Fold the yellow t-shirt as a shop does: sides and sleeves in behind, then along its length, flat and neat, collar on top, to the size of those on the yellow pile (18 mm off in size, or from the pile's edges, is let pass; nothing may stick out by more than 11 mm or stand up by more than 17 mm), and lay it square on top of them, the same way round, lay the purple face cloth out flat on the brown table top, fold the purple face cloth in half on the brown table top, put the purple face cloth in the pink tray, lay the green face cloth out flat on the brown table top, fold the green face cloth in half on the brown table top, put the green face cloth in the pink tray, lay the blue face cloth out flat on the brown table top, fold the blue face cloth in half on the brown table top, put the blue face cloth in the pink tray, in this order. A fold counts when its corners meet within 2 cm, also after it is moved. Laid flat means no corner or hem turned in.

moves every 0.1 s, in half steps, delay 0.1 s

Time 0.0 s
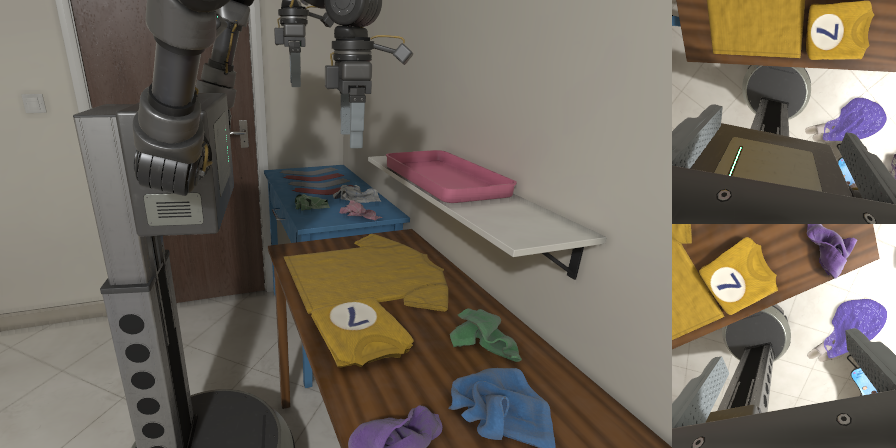C523 R512539445500600500512500401110e461475407 L480523526500600500513500401110e438461581

hold
R500496500 L500496500
R500484500e500484500 L500484500e500484500
R500466500e500466500 L500466500e500466500
R498450500e500452502 L500450500e498452498
R498442502e496448506 L498442502e490450493
R498446502e498450506 L498446502e492452496
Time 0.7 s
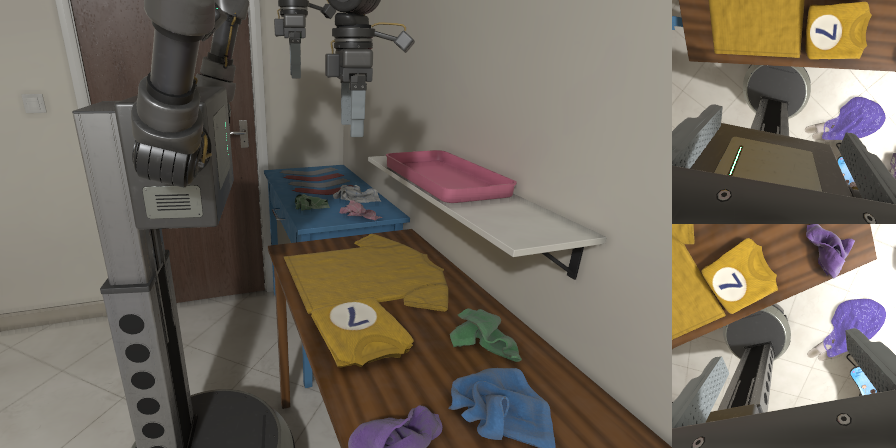C523 R512533445500600500512500401110e461469407 L480517526500600500513500401110e437456580

R500452500e498454502 L498452500e498454498
R500458500e500456498 L500458500e504456500
R502456500e500456500 L502456500e502456500
R502456500e500456500 L502458500e500456502
R500458500e502456498 L500458500e502456502
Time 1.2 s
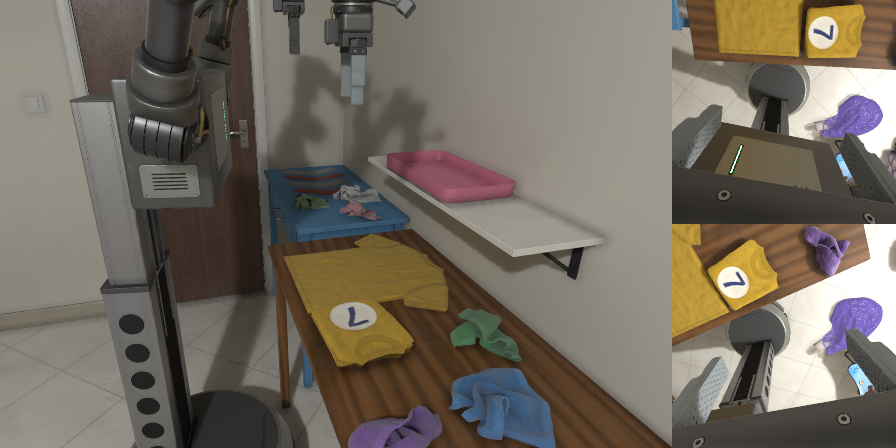C523 R512521445500600500513500401110e460457408 L480504526500600500513500401110e436444580

R498466500e504462492 L498466500e512458509
Re505476490 Le512472509
hold
L502500500
R502498500
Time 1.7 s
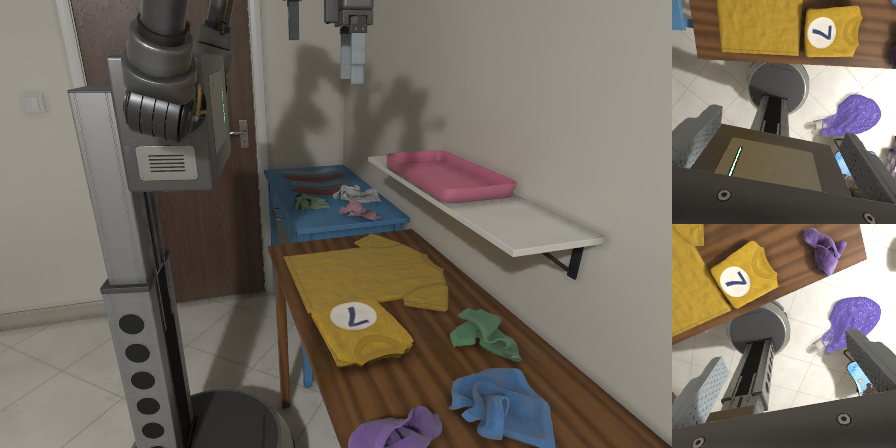C523 R512515445500600500512500401110e461450406 L480498526500600500513500401110e438436581

hold
hold
hold
R504504494500498498500
R513512479502496496500
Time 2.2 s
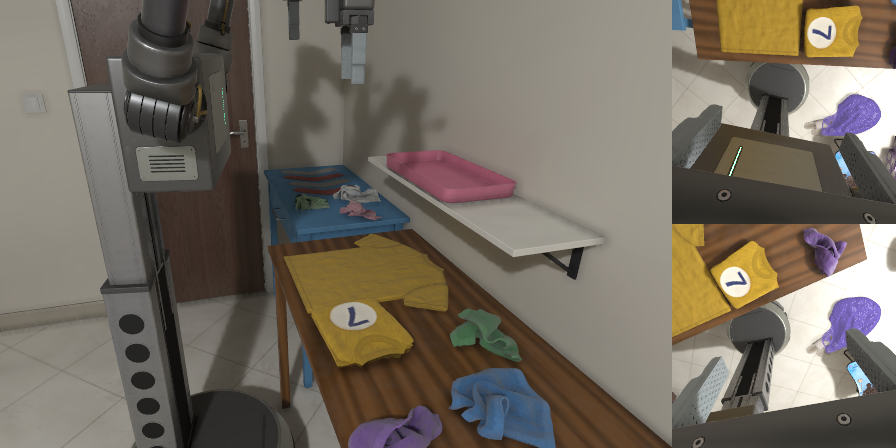C523 R512514445500600500512500401110e461450407 L480498526500600500513500401110e438436581

R522522457504494492500
R532534438505492490500e491528451
R539550422505490486500e485536439
R541564410507488482500e482550427
R542582402507486480500e481566413
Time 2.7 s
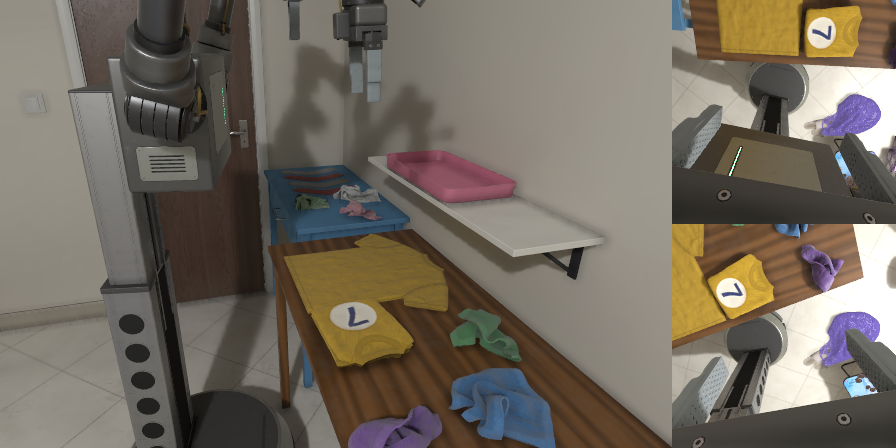C523 R518521433507600503518502402110e460455397 L480498526500600500513500401110e438436581

R540600400507484478500e479578409
R538618402507484478500e477592407
R531638410509482476500e475608408
R522654425507482474500e473622412
R513662447507484474500e473632420
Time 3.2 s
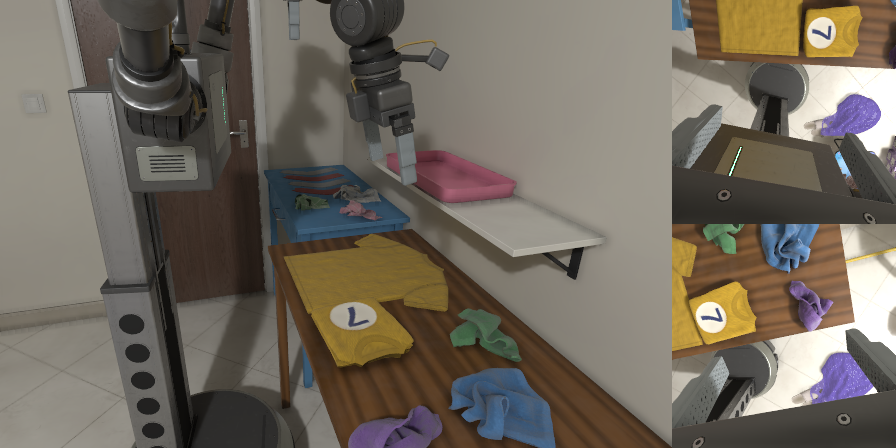C523 R528548410523597513532505405110e455476375 L480498526500600500513500401110e438436581

R504670468507484476500e474640430
R494672492507486476500e477646445
R487668517505486478500e478646457
R482656539505488480500e482646471
R477644555505490482500e485640481
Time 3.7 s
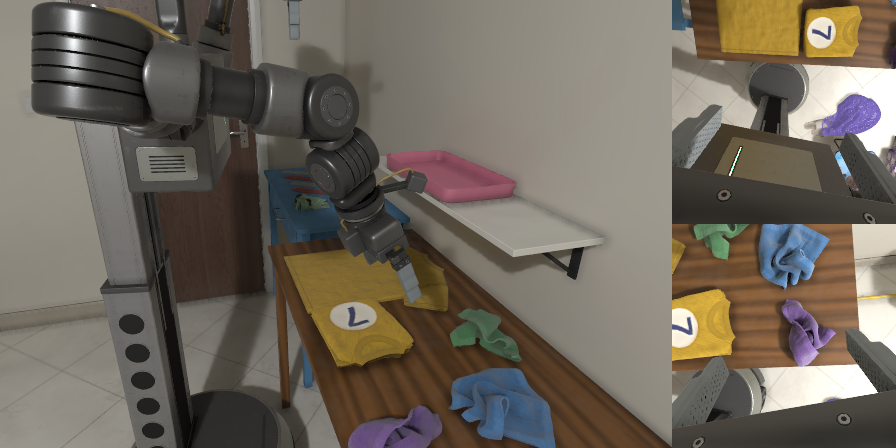C523 R528589403539589523545503411110e449510359 L480498526500600500513500401110e438436581

R476624565505492484500e486626493
R474606571503494488500e492610502
R470590566502496492500e494594508
R476568565502496492500e495578510
R477554553502496496500e495564510
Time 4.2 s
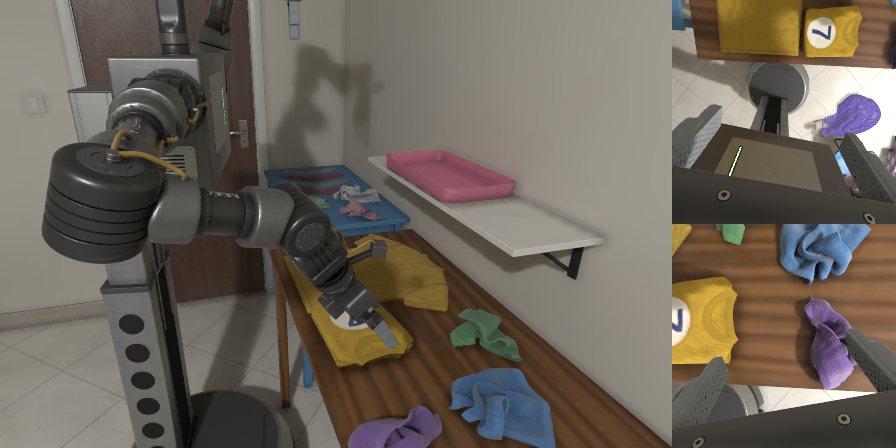C523 R522619418547583529552501414110e446540358 L480498526500600500513500401110e438436581

R484536539e498546508
R491520522500498498500
R495508510
hold
hold
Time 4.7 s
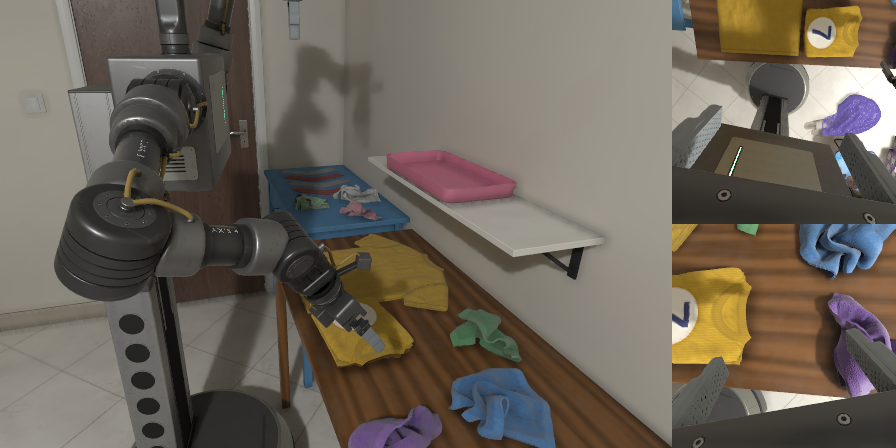C523 R519628426549582531553500415110e445551360 L480498526500600500513500401110e438436581

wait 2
L502502502500498500500
L504504502498494500500
L508506502498490500500
L514508505498484500500
L518510505498480500500
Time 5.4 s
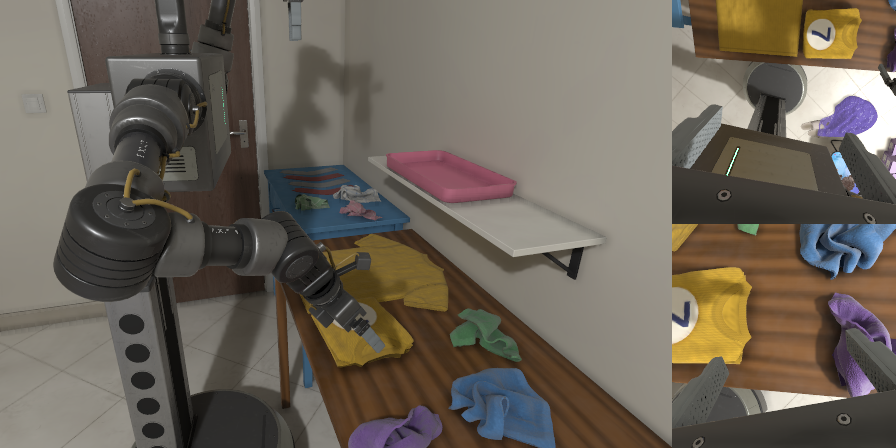C523 R519628426549582531553500415110e445551360 L481498526500600499516499401110e439437582

L520512505496476500500
L522516505494472500500
L526518507494468500500e529512524
L529522510494462502500e529514522
L533524510492458502500
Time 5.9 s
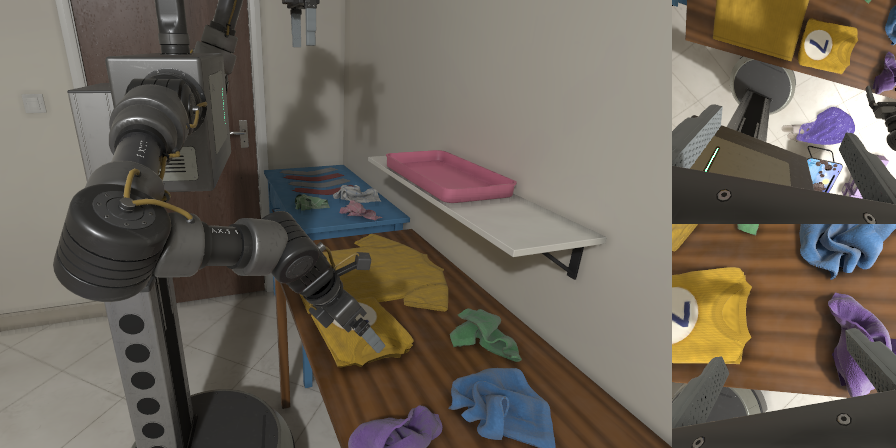C523 R519628426549582531553500415110e445551360 L486502527501600496537496407110e446439586

L537528510492454502500
L539530512492450502500
L541536512490444503500
L541538512490440505500
L543542515490438507500
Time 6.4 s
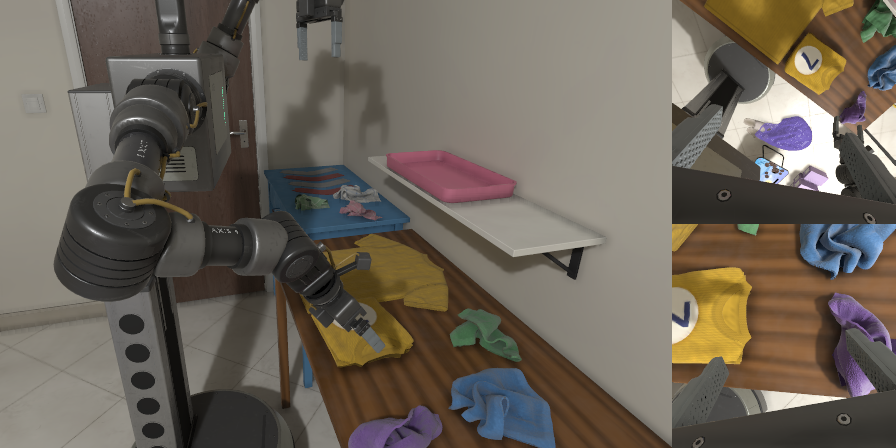C523 R519628426549582531553500415110e445551360 L495509530502599489572491431110e456445593

L545544517488434507500
L547548517488428507500e548544543
L547552517487426509500e546546541
L545556517485424511500
L545558519485420513500
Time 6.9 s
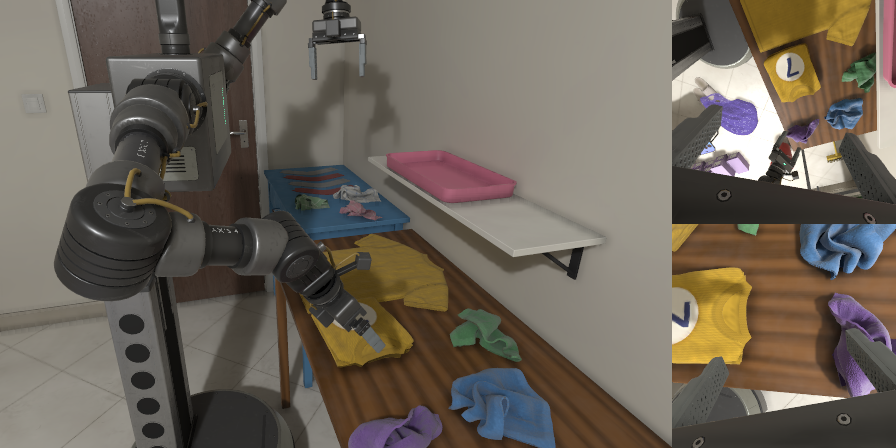C523 R519628426549582531553500415110e445551360 L507521533504598481598493483110e469456602

L545562521485418515500
L543568524485414517500
L543570524483412519500
L541572526483410521500
L538574528483408521500e536580544
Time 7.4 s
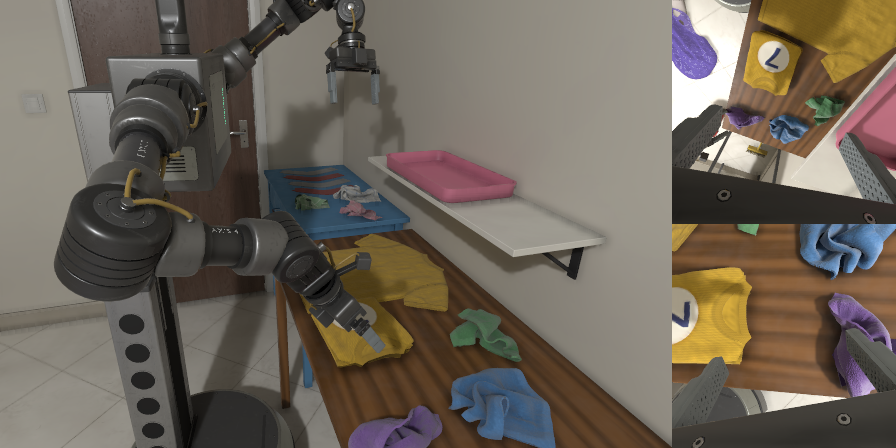C523 R519628426549582531553500415110e445551360 L518537539508596472585509552110e480471613

L534578530483406523500e532584544
L532578530483406525500e526584542
L528582534483406525500e520584541
L524582535483406525500e514584541
L520584537483406525500e510586541
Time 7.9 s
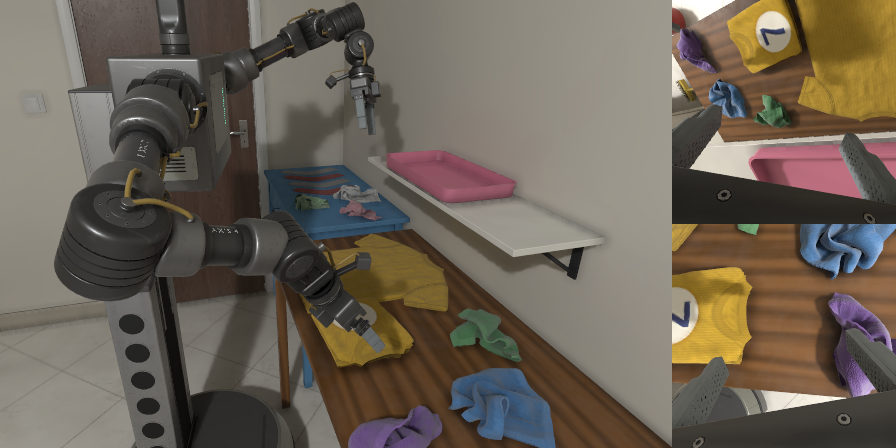C523 R519628426548582531553500415110e445551360 L526556546513593466518531593110e487492624

L516582537482408527500e504582538
L512582541482408527500e500582534
L508582541483408525500
L504582542485410523500
L499582544485412523500e486572533
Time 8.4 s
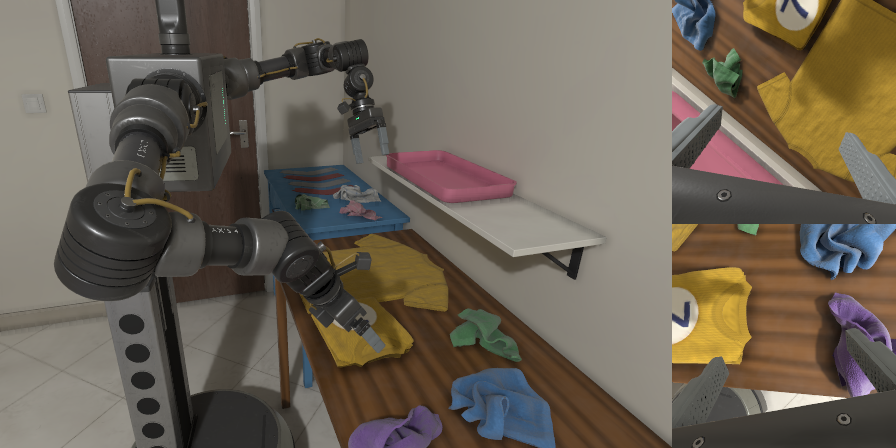C523 R519628426548582531553500415110e445551360 L530577556520592466440539569110e488513633

L495580546485412523500e484576531
L491576544485416523500e478572527
L489572543485418521500e476568529
L485572543485420519500
L483566545487424515500
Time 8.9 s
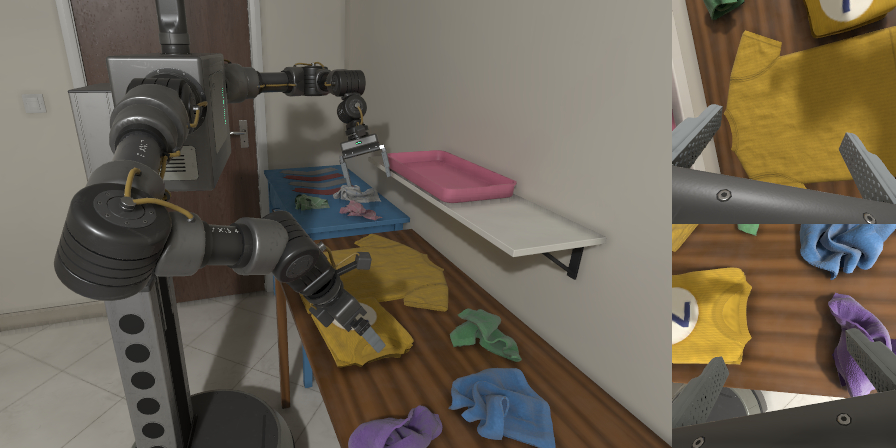C523 R519628426548582531553500415110e445551360 L529597567526592471404528503110e483530640

L479562543487430515500
L480558541489434513500e473552520
L478554539489436511500
L478550537489440509500
L478546537491444510500
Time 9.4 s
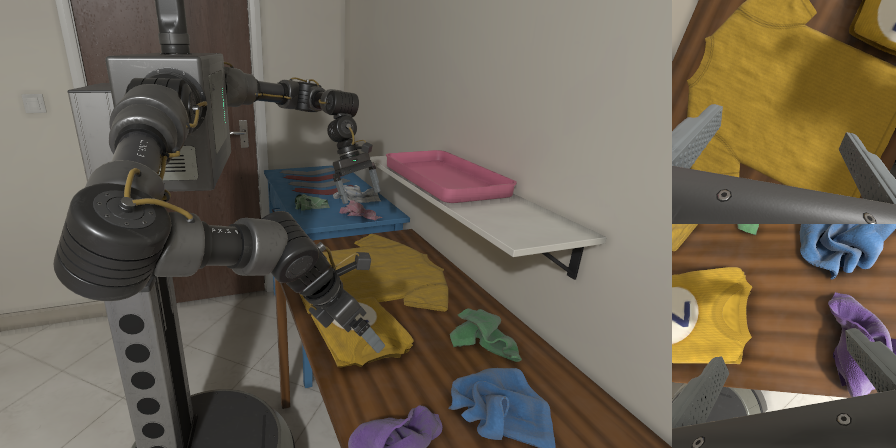C523 R519628427548582531553500415110e445551360 L524612577530593478418514445110e476543646

L478542533491450510500
L478536531494454508500e477532511
L480532529494458506500
L481528525496464504500
L485524521496470504500
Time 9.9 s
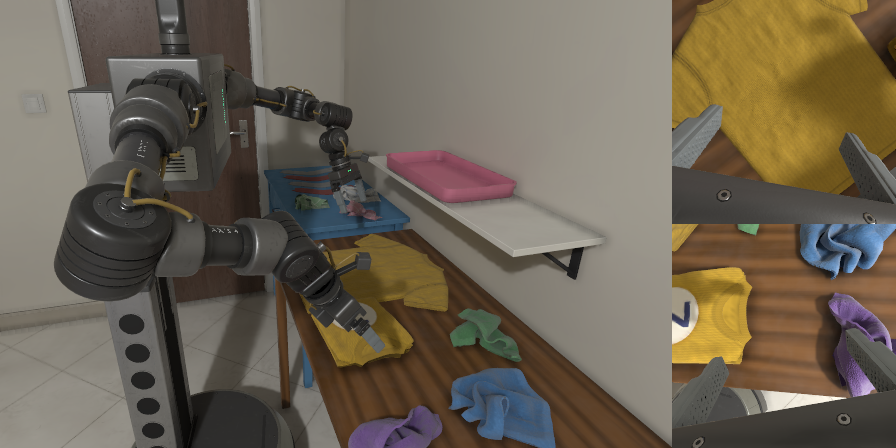C523 R519628426548582531553500415110e445551360 L519622585532594485449504414110e470551650

L485520517496474502500
L489516513496480502500
L491510510498486502500
L494506508500490502500
hold
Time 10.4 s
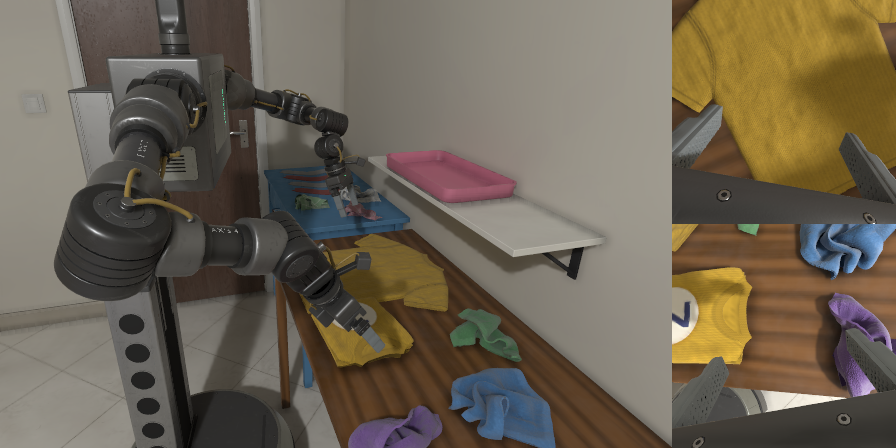C523 R519628427549582531553500415110e445551360 L516627589533594489467500405110e467554651

hold
hold
B501500504
B505500517
B511500534
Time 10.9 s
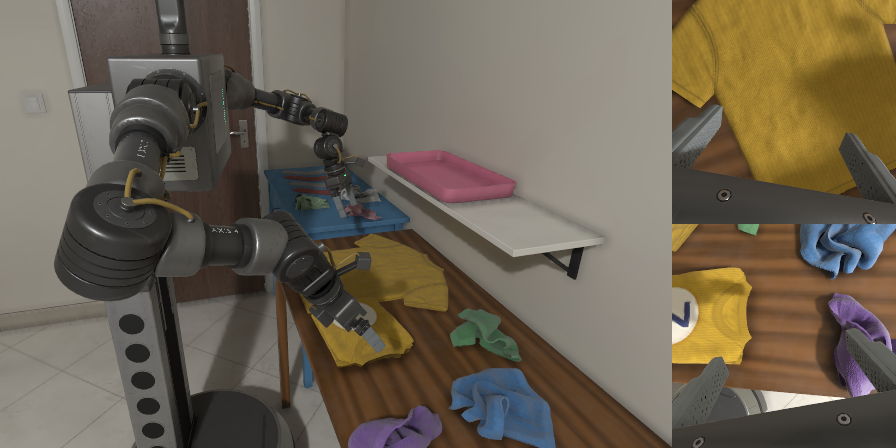C523 R519628427548582531554500416110e446551360 L515627590532594490470500405110e467554651

R504500504 L502504504 B517501551
B521501562
R505500507 L501504506 B522501567
B522501566
B520501561
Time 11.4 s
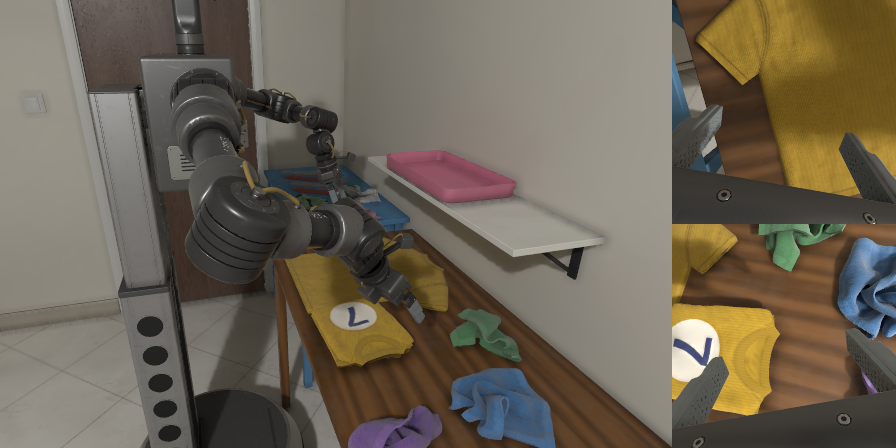C523 R542628452542582539568500427110e482551373 L508628612534594496488500401110e448554663

B516501549
B510501534
R498500495 L501498498 B505500516
L502498496
L501496494
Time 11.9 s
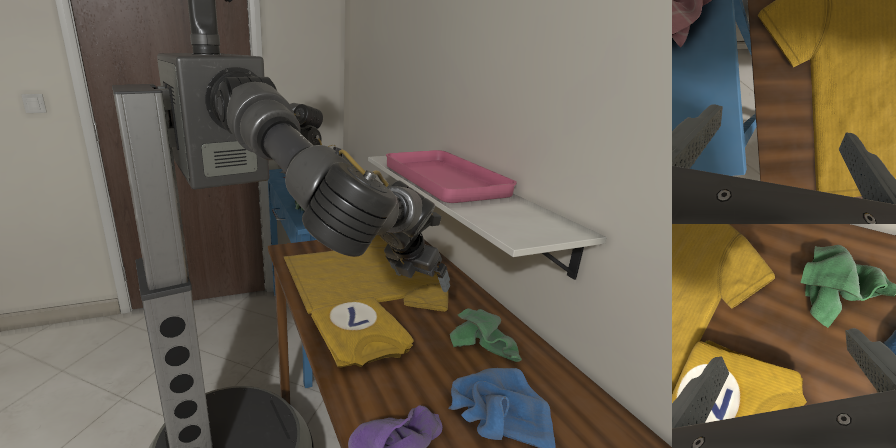C523 R557628477535582545579500439110e510551389 L498628629534594501504500400110e431554670

hold
L500500500
hold
hold
hold
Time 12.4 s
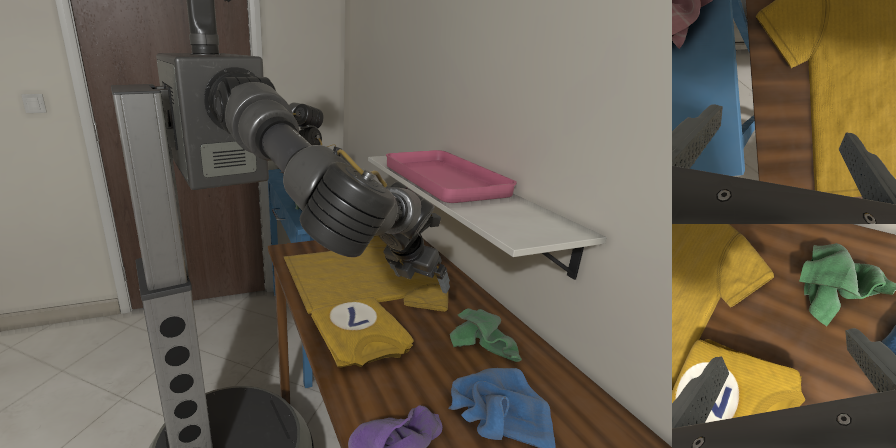C523 R556628476535582545579500438110e510551388 L498628628534594501503500400110e432554670

hold
hold
R498506506
R492516514500504500500
R485528526502506501500
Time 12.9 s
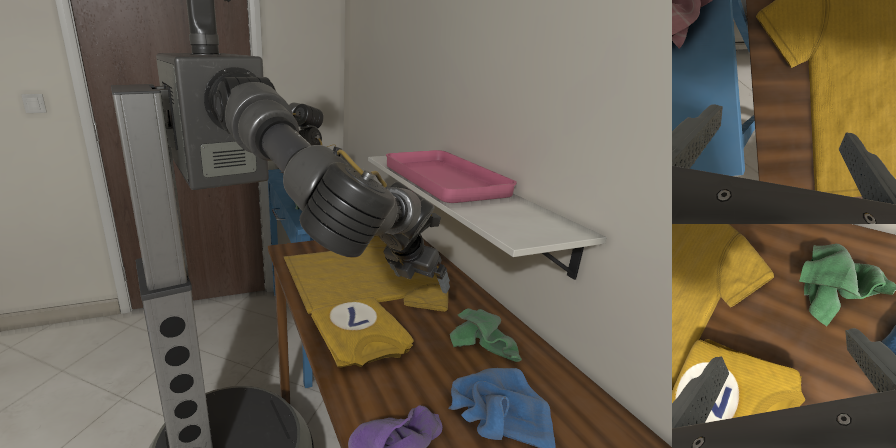C523 R556628476535582545579500438110e510551388 L498627628534594501503500400110e432554670

R475538537504510502500e497556518
R466548551504512502500e495570526
R455556566504512502500e494584539
R443558582504512502500e489600552
R431556597501512503500e492608566
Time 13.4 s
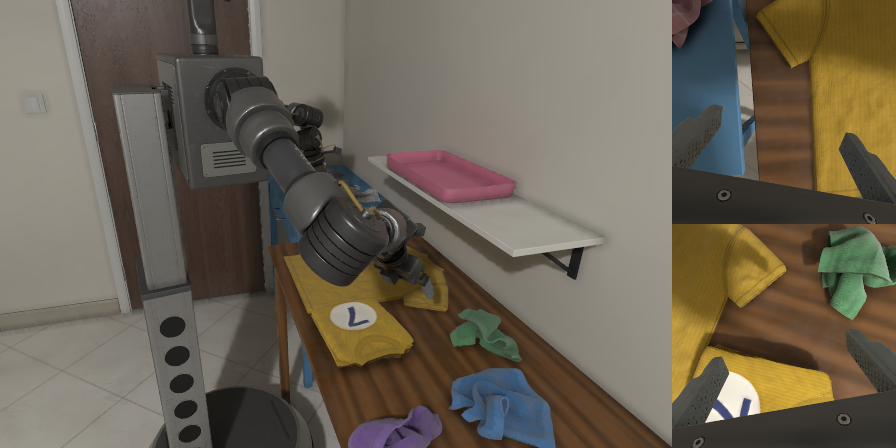C523 R549638486538581544573502432110e508567394 L498627628534594501503500400110e432554670

R417550608500512504500e492610581
R407542617499510508500e492608596
R396530623499506508500e491602609
R389514624497502507500e491596618
R383502618493498506500e489584623
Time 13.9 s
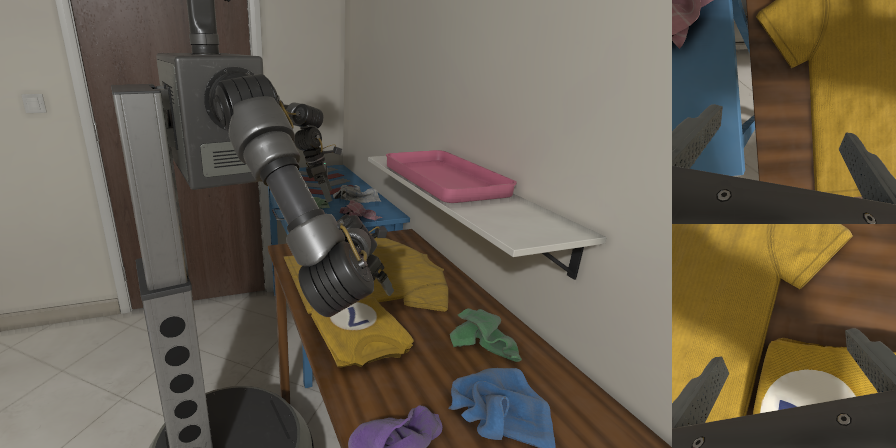C523 R529650513538583541567506426110e506594415 L498627628534594501503500400110e432554670

R384488609493496506500e490570626
R387480598491494505500e489556623
R394472581492492503500e488544616
R403470565493492501500e483534606
R417468552494492499500e484524593
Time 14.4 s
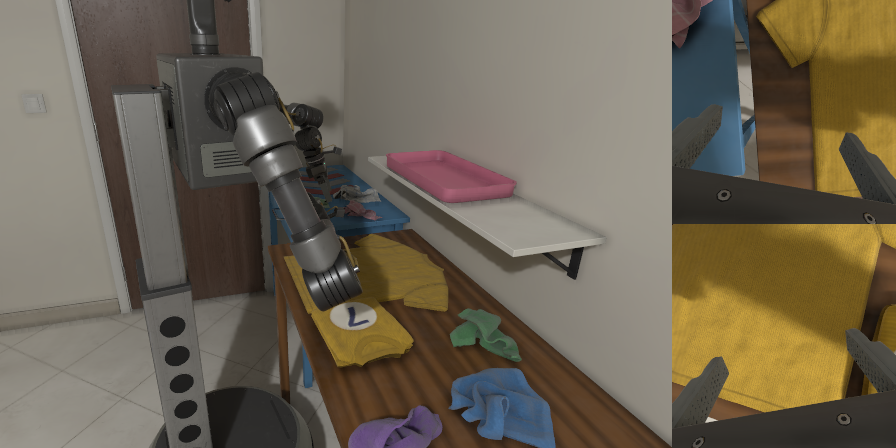C523 R500647540533587537569504428110e504610446 L498628628534594501503500400110e432554670

R433472541494492499500e484518578
R450478526496492500500e488510558
R469484517
R484492506498498499500
hold
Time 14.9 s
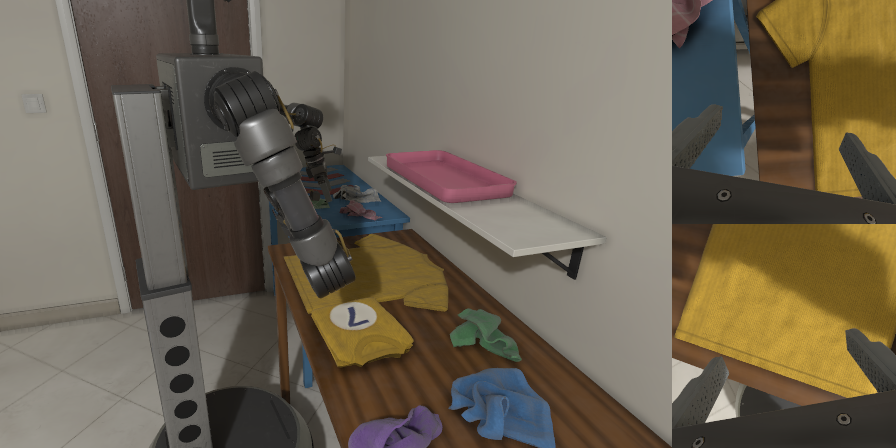C523 R485640549532588535574501432110e501614463 L498628628534594501503500400110e432554670

hold
hold
R497504507500498500460 L511506505501496498460
R492508518503494499460 L524514510502490496460
R484514532503492499460 L539526516501482494460
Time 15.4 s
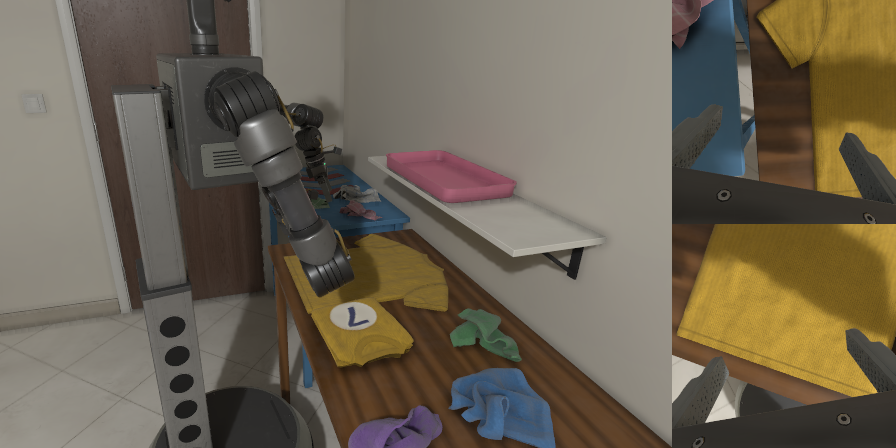C523 R484640549532588535574500433110e501614464 L499628629534594502504500400110e432554669

R480520542503490499460 L552534520502476490460
R477524549503486497460 L562542524503472488460
R476528553503484497465 L564546523503470488465
R472530556505484498500 L564548523504468486500
R470532555505486498500 L563548520504468486500
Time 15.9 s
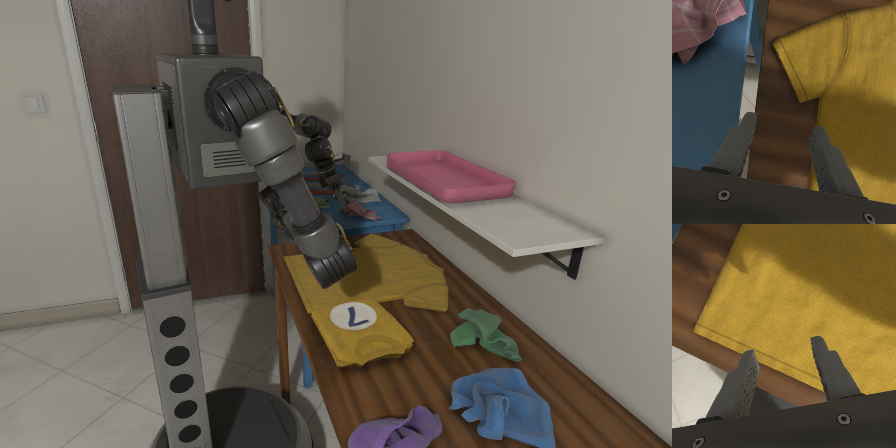C523 R479645560530587540580500440043e503613473 L511637634540591511524501403042e437562665

R473532554505486498500 L559550519505470487500e530534469
R472534556503486499500 L558550518505468489500
R474534556502488501500 L554552516505468489500
R472536556500490500500 L554552512504468491500
R472538556500492500500 L553554509506468492500
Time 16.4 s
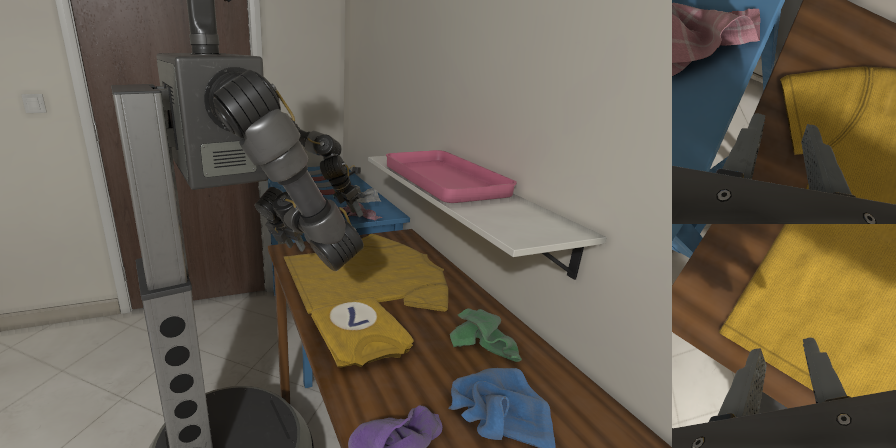C523 R473654574526585546587500450036e506609488 L526649638543586525550500413036e445571656

R472538556500492500500 L551554507505466493500
R476538553502492501500 L546556504505468493500
R478536547 L543548501505472493500
R482530538500496500500 L533540499504478495500
R486520527500496500500 L522526499503484497500
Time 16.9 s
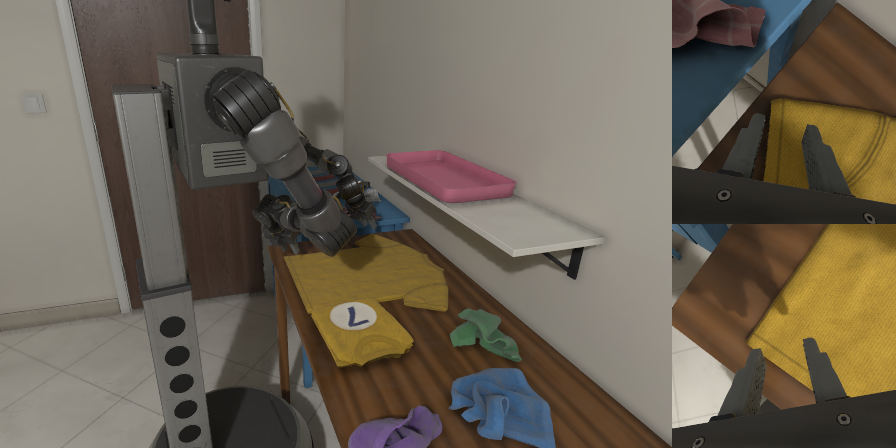C523 R466664587524585548590500455036e501607502 L538663640539583540571500430036e456580642

R492510514 L511514500
L504504500501496498500
R500500500 Le504496500
hold
hold
